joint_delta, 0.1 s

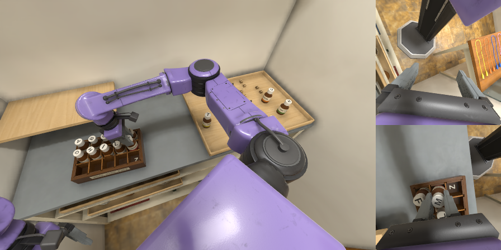R joints 89 27 86 94 -50 -117 45, 480 -85 112, -9 -15 -99, -88 48 1, 28. L joints 167 0 10 139 22 -68 66, 239 200 165, -50 1 -86, -54 77 32, 94. Torso joints 735. Base. Head -44 55. Camera 102 -50 640, 41 -40 -82, -69 -72 0

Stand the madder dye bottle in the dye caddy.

R471499502496463516490472 L496499500500498505498500 T502 B500500500
